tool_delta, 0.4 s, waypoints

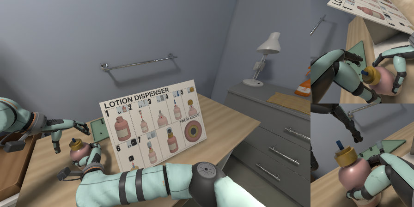R -301 400 266, -88 36 30, 32 -1 95, 59, tips 14 4 104, 17 76 105, 3 76 105. L -307 324 269, 0 100 0, -59 0 -81, 81, tips 13 10 103, 20 -88 105, 5 -89 105. Base. Camera 463, -2 54 84, 100 3 0

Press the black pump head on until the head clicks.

R500500500500500500485t504547486i500468495m501483498 L468483459500500499474t500481502i500512501m500517500 B500500500
